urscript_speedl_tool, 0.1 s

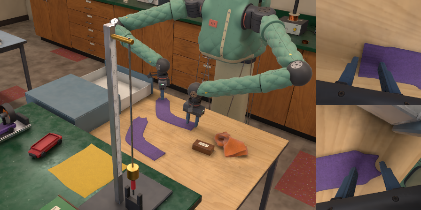R 44 1039 1868, 0 100 -4, -1 4 100, 46. L 207 1038 1562, -3 100 3, -83 -4 55, 42. Base. Camera 1065, 1 51 86, 100 -2 0

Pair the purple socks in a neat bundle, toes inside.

speedl(in_tool([0.001, 0.002, 0.054, 0.00, 0.00, 0.00]), a=5) # right
rq_move(148) # right
speedl(in_tool([0.003, 0.003, 0.058, 0.00, 0.00, 0.00]), a=5) # left
rq_move(158) # left
set_base([0.000, 0.000, 0.00])
